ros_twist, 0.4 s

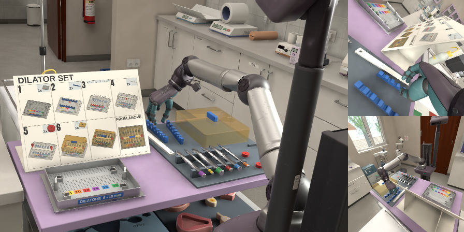R 718 38 70, 12 -1 -99, 3 100 0, 21, tips 15 29 124, 24 64 125, 6 65 125, -10 40 66, -22 39 59. Base. Camera -605 758 679, 80 -47 -36, -48 -87 8

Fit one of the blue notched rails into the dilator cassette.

twist: {linear: {x: -0.001, y: 0.000, z: -0.088}, angular: {x: 0.00, y: 0.00, z: 0.00}}
gripper: {position: 0.021}
thumb: {thumb_x: 0.000, thumb_y: 0.000, thumb_z: 0.000}
index: {index_x: 0.000, index_y: 0.000, index_z: 0.000}
middle: {middle_x: 0.000, middle_y: 0.000, middle_z: 0.000}
ring: {ring_x: 0.000, ring_y: 0.000, ring_z: 0.000}
little: {little_x: 0.000, little_y: 0.000, little_z: 0.000}
cmd_vel: {linear: {x: 0.000, y: 0.000}, angular: {z: 0.000}}
